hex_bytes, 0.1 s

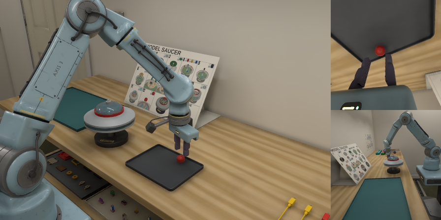R 40 500 832, 0 100 0, -53 0 85, 36. Base. Camera 552, 0 41 91, 100 0 0

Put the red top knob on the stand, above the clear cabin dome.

800800827800800800803800800800
